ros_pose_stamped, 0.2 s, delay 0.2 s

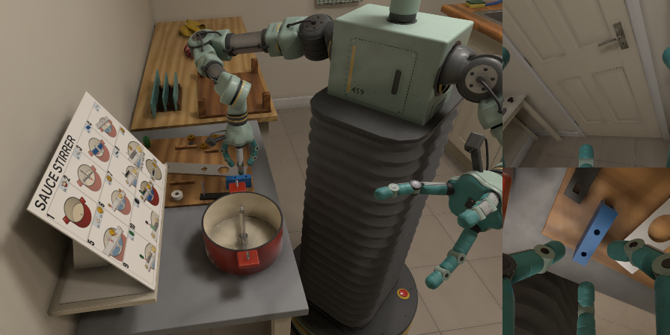R 305 -291 98, 4 5 -100, -70 -71 -6, 46, tips 0 -31 147, 27 15 147, -27 16 146. L 517 285 395, 94 -34 -7, -33 -94 7, 142, tips 0 82 147, 71 -41 147, -71 -41 147. Base. Camera 926 350 788, -57 -54 -62, -67 74 -3
right_pose: {position: {x: 0.3046, y: -0.2909, z: 0.0977}, orientation: {x: -0.924, y: 0.381, z: -0.008, w: 0.031}}
right_gripper: {position: 0.0460}
right_thumb: {thumb_x: 0.0000, thumb_y: -0.0309, thumb_z: 0.1466}
right_index: {index_x: 0.0268, index_y: 0.0155, index_z: 0.1470}
right_middle: {middle_x: -0.0269, middle_y: 0.0156, middle_z: 0.1465}
left_pose: {position: {x: 0.5167, y: 0.2854, z: 0.3948}, orientation: {x: 0.725, y: -0.100, z: 0.666, w: 0.142}}
left_gripper: {position: 0.1421}
left_thumb: {thumb_x: 0.0000, thumb_y: 0.0820, thumb_z: 0.1466}
left_index: {index_x: 0.0711, index_y: -0.0411, index_z: 0.1465}
left_middle: {middle_x: -0.0711, middle_y: -0.0410, middle_z: 0.1465}
base: {forward: 0.0000, left: 0.0000, turn_left: 0.000}

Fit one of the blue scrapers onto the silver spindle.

right_pose: {position: {x: 0.3005, y: -0.2940, z: 0.0745}, orientation: {x: -0.930, y: 0.367, z: -0.012, w: 0.030}}
right_gripper: {position: 0.0461}
right_thumb: {thumb_x: 0.0000, thumb_y: -0.0310, thumb_z: 0.1466}
right_index: {index_x: 0.0268, index_y: 0.0156, index_z: 0.1469}
right_middle: {middle_x: -0.0269, middle_y: 0.0159, middle_z: 0.1472}
left_pose: {position: {x: 0.5179, y: 0.2861, z: 0.3943}, orientation: {x: 0.725, y: -0.099, z: 0.667, w: 0.142}}
base: {forward: -0.0001, left: 0.0000, turn_left: 0.000}
